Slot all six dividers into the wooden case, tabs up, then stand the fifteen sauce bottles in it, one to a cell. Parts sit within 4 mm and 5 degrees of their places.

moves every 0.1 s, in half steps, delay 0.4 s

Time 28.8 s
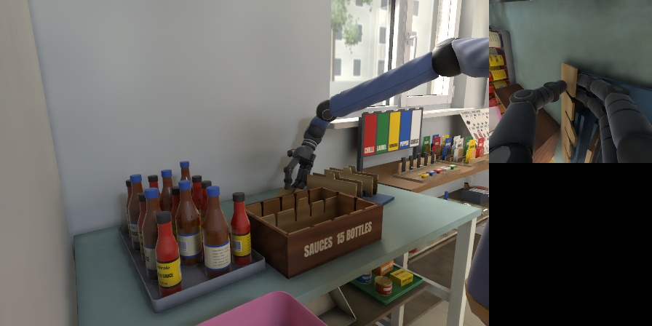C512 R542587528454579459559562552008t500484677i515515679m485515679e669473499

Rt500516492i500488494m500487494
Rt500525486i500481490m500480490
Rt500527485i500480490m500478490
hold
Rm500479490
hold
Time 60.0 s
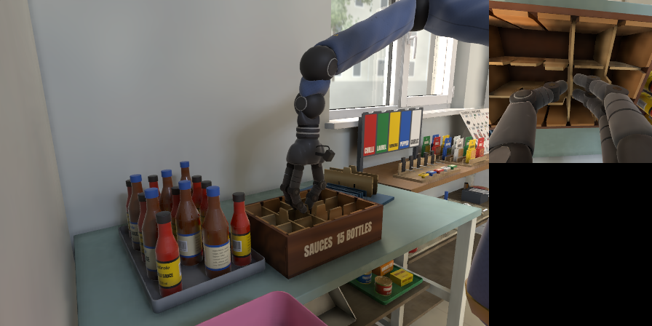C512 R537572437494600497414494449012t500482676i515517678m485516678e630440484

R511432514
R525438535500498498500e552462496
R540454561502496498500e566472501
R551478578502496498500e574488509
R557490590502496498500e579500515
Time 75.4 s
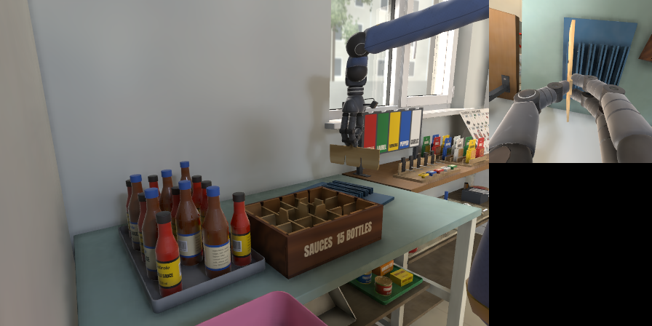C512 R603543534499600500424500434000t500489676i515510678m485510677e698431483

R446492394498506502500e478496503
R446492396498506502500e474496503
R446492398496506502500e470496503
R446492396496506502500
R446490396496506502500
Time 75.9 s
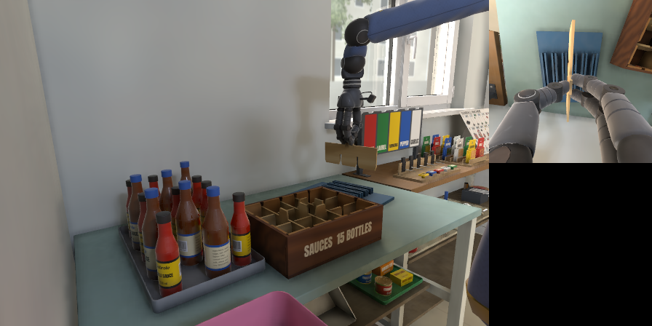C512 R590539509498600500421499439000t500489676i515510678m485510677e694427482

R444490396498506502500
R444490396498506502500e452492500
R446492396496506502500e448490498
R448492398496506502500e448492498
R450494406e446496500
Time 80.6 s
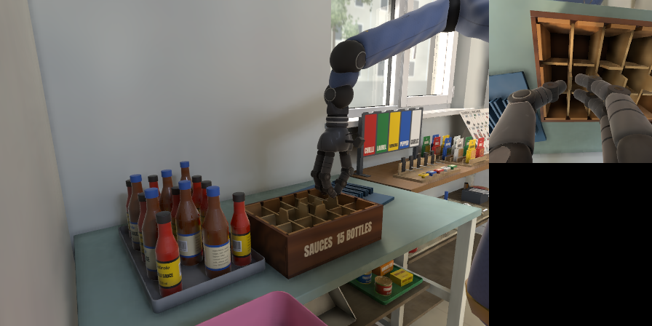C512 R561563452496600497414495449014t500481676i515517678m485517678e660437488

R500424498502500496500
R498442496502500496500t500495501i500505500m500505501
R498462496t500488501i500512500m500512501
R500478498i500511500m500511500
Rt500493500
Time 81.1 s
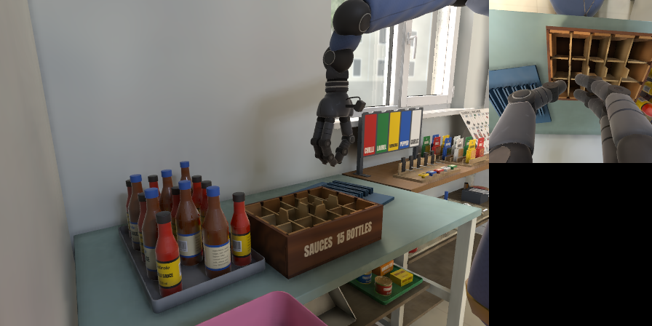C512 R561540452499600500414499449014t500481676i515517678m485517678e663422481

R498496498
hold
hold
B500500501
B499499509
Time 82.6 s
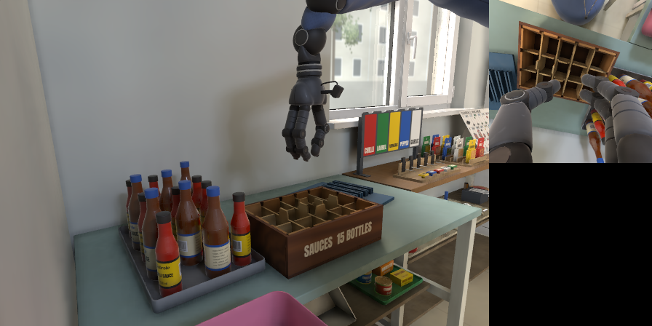C512 R535535428500600500430500428036t500470677i515529678m485529678e626419481

hold
hold
hold
hold
R494486494
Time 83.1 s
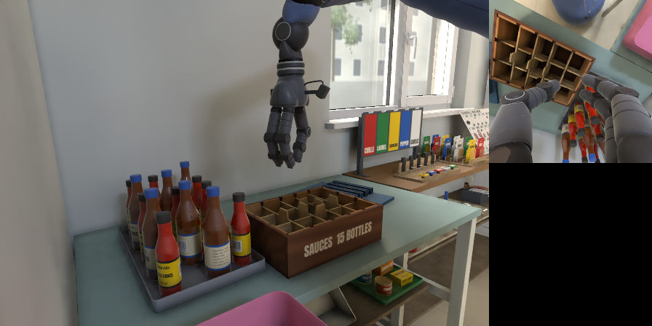C512 R526535417500600500438500421036t500470677i515529678m485529678e611419479

R486476489
R459476476
R431484463
R408492453e418496451
R402494450e414498445
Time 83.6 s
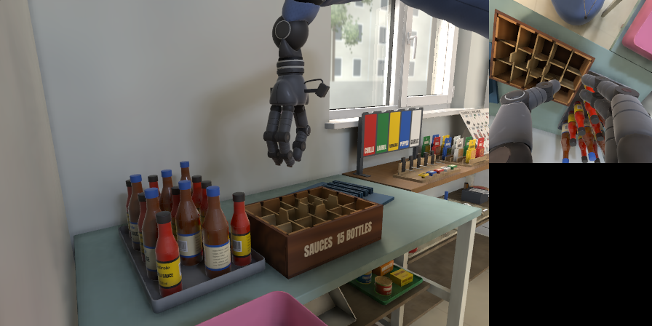C512 R525532416500600500438500421036t500470677i515529678m485529678e611418478

R400494448e414502441
R398496448e414508439
R398496448e416510437
R400496448e417512435
R400498448e421512431
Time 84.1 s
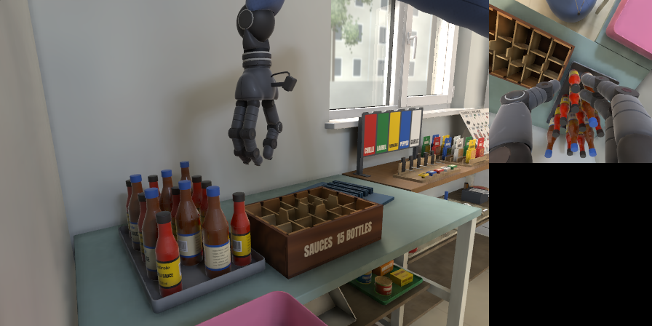C512 R502530405501600500438500421036t500470677i515529678m485529678e590416464

R400498448
R402496450
R406500452
R429514463
R453528476e461524461
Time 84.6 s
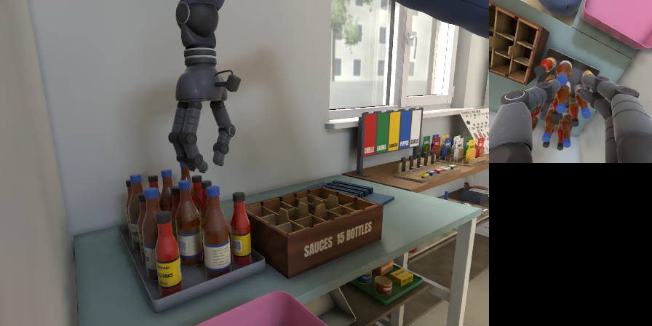C512 R475530392501600500438500421036t500470677i515529678m485529678e569419445

R478530489e477520485
R494522494
R502512500
R502506500
hold
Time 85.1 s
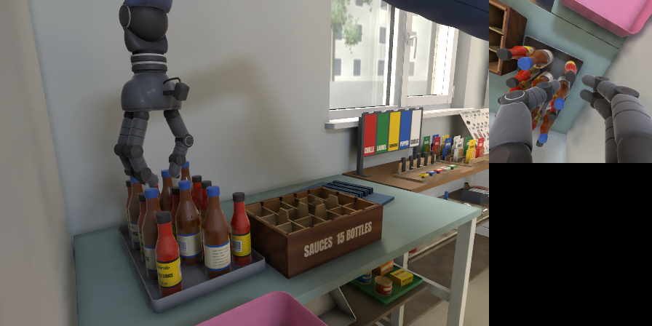C512 R459535384501600500438500421036t500470677i515529678m485529678e556424431

hold
hold
R502504506
R503514514
R502530512
R502544504
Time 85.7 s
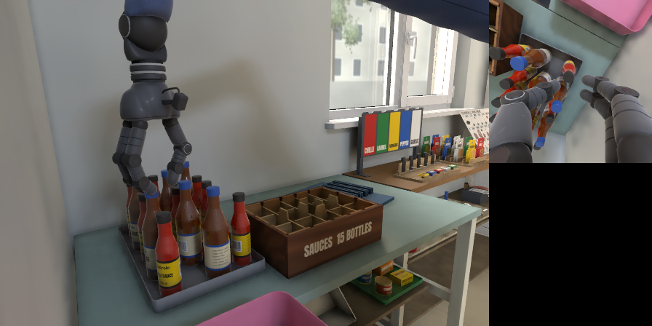C512 R458537384500600500438500421036t500470677i515529678m485529678e555425432

R502554498
R502554498502500500500
R502552498
R500546498t500505500i500496500m500496500e486528503
R502536498t500512500i500488500m500488500e490522502
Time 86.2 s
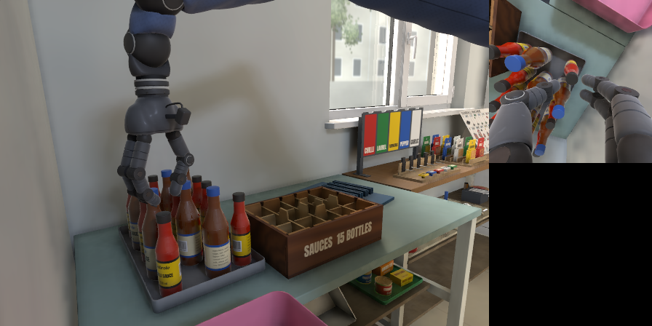C512 R459546386500600500438500421036t500470677i515529678m485529678e554431435

R502522498t500512500i500488500e492516502
R502510498t500504500i500493500m500493500
R500504498t500506497i500496498m500496498
Rt500516492i500490495m500489495
Rt500525487i500483492m500483492
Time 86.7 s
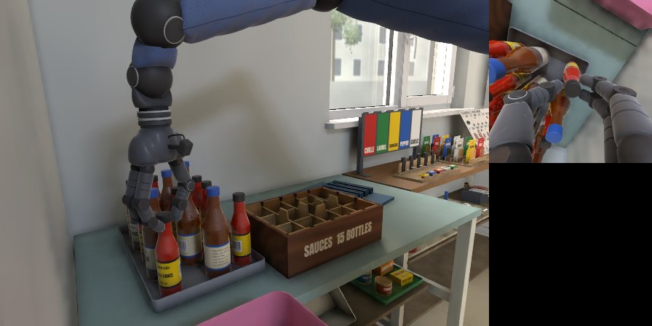C512 R459557386500600501438501421020t500479677i515521678m485521678e551437436

Rm500483493
Rt500524489i500481493m500482493
R502494498
R502482498
R502464498i500481492
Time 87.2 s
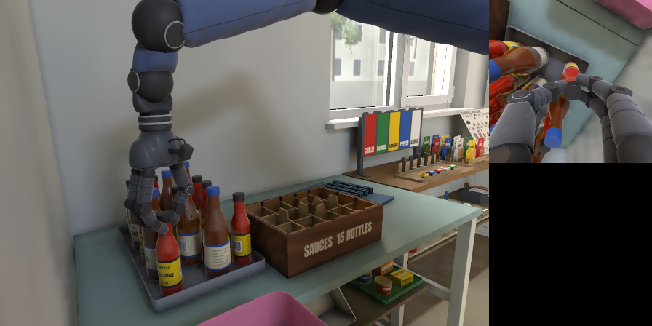C512 R459558386500600500438500421013t500482675i515518677m485518677e551437437

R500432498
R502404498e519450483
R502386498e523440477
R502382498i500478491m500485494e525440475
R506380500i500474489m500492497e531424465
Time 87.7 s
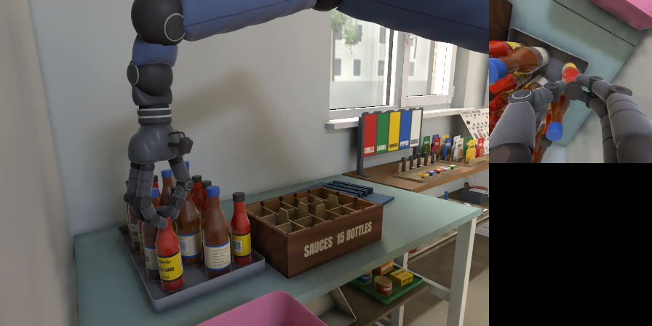C512 R459549386500600500438500421012t500483675i515519677m485517677e552434436

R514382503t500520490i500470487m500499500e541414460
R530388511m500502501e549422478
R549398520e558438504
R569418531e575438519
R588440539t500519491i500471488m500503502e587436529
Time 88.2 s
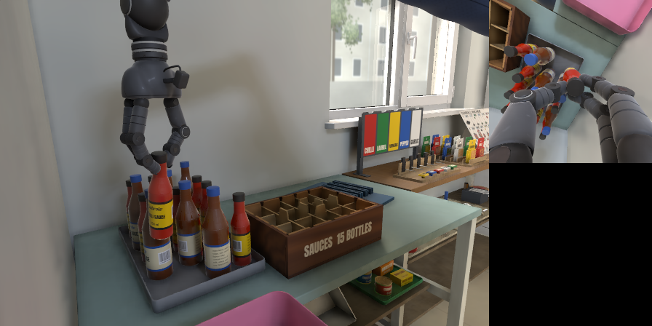C512 R460522386500600501438500421007t500486674i515524679m485506673e561414429

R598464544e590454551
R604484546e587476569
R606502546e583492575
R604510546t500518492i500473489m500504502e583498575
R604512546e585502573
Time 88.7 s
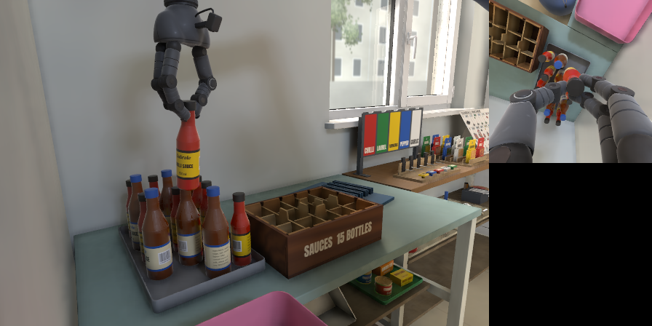C512 R479503395499600501438500421007t500486674i515524679m485507673e583397435

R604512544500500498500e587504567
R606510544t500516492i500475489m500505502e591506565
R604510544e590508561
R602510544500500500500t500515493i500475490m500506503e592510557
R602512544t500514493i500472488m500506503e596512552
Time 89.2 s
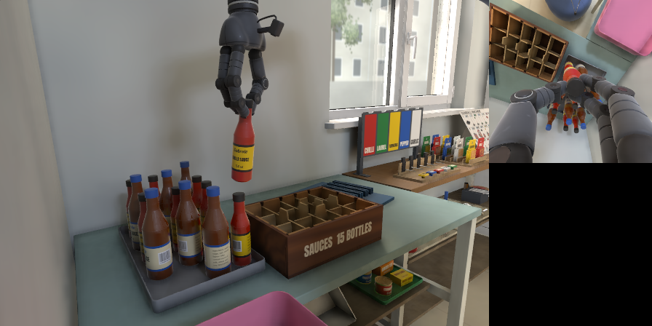C512 R506506408499600500438500421007t500486675i515525679m485507674e606396455

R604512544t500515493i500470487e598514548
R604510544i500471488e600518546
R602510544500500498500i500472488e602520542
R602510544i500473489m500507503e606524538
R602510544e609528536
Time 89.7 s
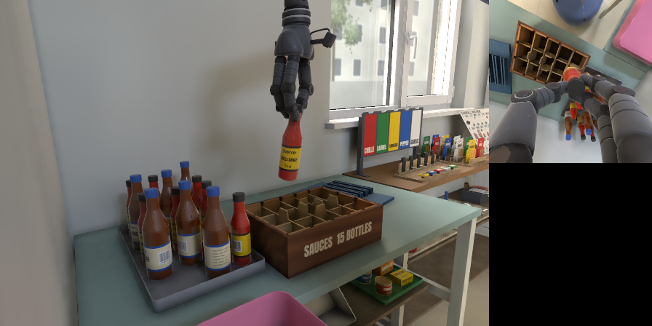C512 R534510421498600500438499421007t500486674i515525679m485507674e632398470

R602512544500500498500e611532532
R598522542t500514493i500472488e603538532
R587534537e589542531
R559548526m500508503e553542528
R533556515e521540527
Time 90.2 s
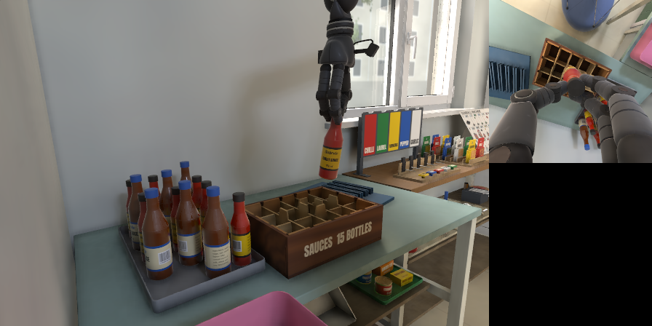C512 R561514433498600499438498421007t500486674i515525679m485508674e661405480

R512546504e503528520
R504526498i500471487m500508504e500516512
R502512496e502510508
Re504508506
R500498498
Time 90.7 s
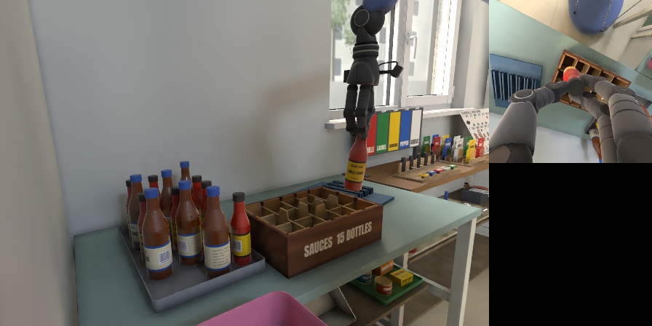C512 R575526440499600499438499421007t500486674i515525679m485508674e672414486

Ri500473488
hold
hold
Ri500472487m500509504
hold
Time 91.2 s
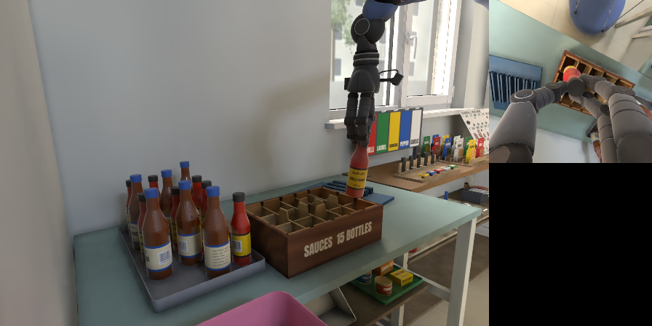C512 R575529440499600499438499421008t500486674i515525679m485508675e672415487

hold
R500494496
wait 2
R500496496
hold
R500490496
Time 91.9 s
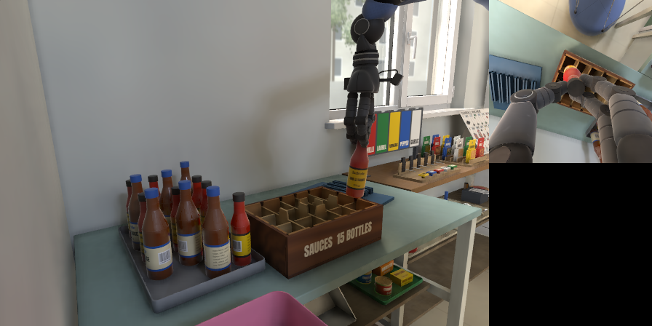C512 R575529440499600499438499421008t500486674i515525679m485509675e672415487

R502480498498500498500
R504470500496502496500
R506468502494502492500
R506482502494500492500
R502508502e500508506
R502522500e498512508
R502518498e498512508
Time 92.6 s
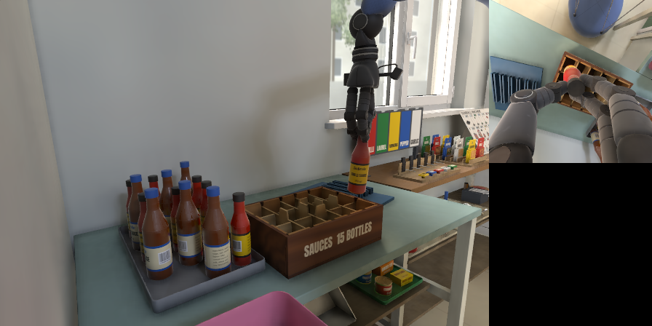C512 R576524441502600497438499422008t500486674i515525678m485509675e673414486

R502508496e500510506
R500502496e502508506
Re502506504
hold
hold
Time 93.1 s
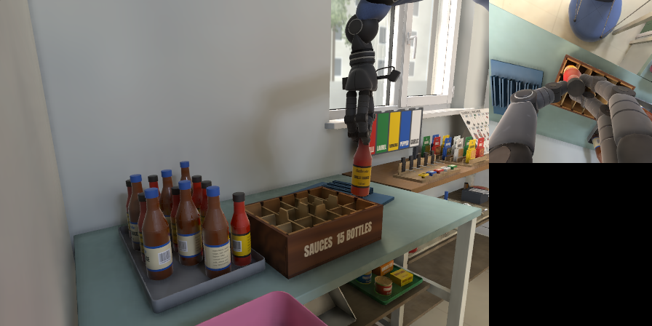C512 R577528441504600495438499422008t500486674i515525678m485509675e672416487

R500504496
R500512496
R500520496
R500528496
R500538496502500500500e488518512
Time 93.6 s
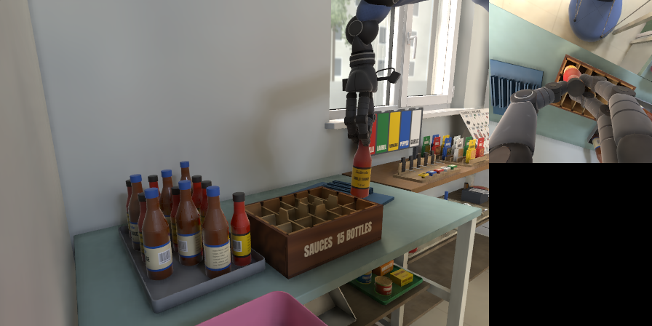C512 R577529441504600495438499422008t500486674i515525678m485509675e671416488

R502546496e484522513
R502556498e483530519
R502562498e483538523
R500562498e481538523
R500554496t500513494i500471487e483536519
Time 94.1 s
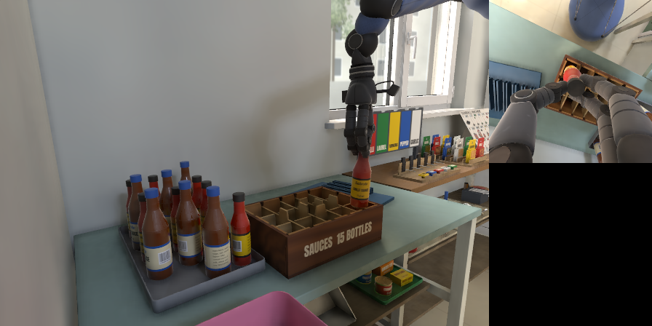C512 R577539441504600496438499422008t500486674i515525678m485509675e667420490

R500538496e491528514
R500524496e496520510
R500510498
R500506498
hold
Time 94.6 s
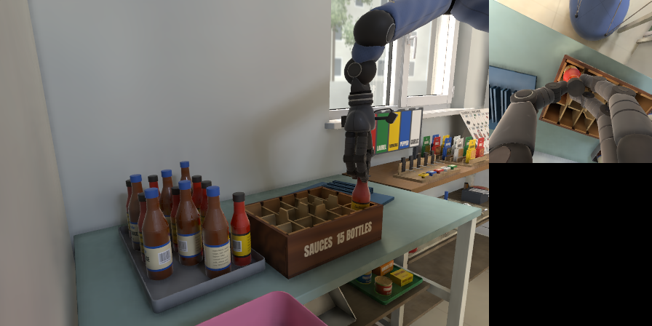C512 R577554441504600496438499422008t500486674i515525678m485509675e661428495

R500500496t500510495i500478491m500506502
Rt500503499i500492498m500502501
Rt500499500i500501500m500501500
Rt500498500i500502500m500503500
Rt500497500i500503500m500505501
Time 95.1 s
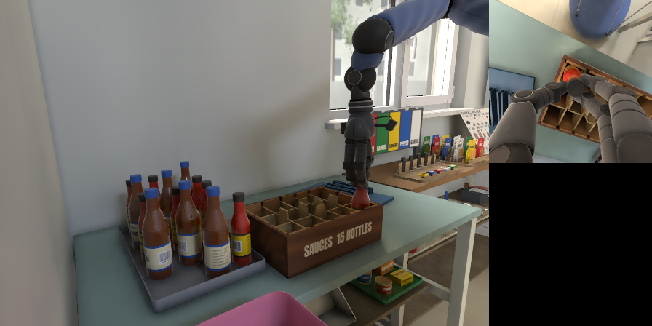C512 R577557441504600496438499422008t500486674i515525678m485509675e660429496

Rt500496500i500503500m500507501
R500498498t500490501i500505499m500517503
Rt500490501i500504499m500517502
Rt500492501i500500499m500511502
Rt500496501i500496500m500505501
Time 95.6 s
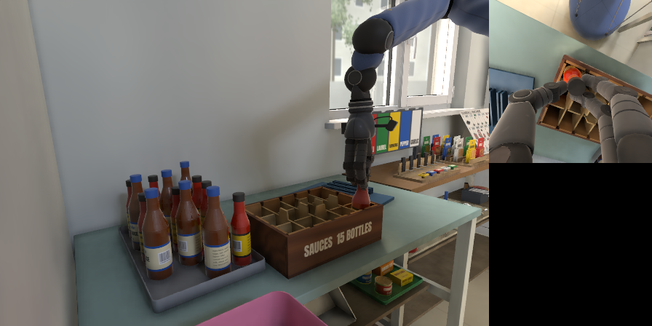C512 R577557441504600496438499422017t500482675i515529679m485513675e660429496

Ri500495500
hold
hold
hold
hold
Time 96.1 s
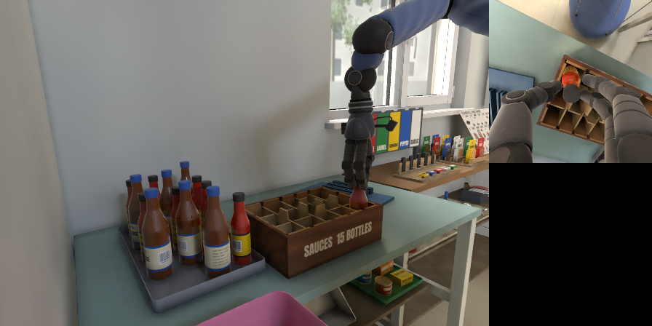C512 R577557441504600496438499422033t500472676i515529678m485527678e660429496

hold
hold
hold
hold
R500484496t500498500i500502500m500502500
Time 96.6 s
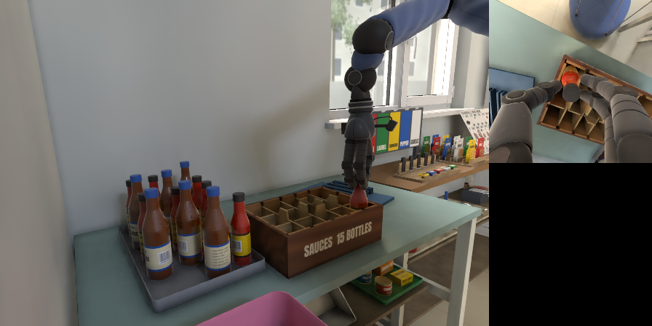C512 R577557441504600496438499422033t500472676i515527678m485527678e660429496

R500466496
R498440496t500498500e527474485
R492422496500502500500e527462479
R474424497e505462478
R448442498500504500500e473470481
